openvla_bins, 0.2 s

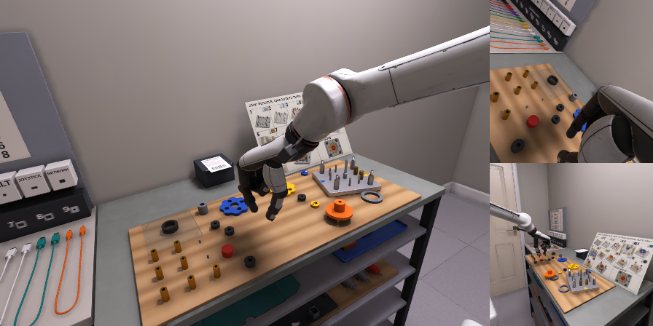R 39 106 590, 5 90 44, -76 -25 60, 11, tips 21 43 176, 22 90 178, 9 62 105, -14 57 94, -30 56 84. Base. Camera 1257, -8 -91 -42

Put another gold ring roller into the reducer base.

103 146 112 129 137 132 21 128 128 128 128 128 128 128 128 128 128 128 128 128 128 128 128 128 128
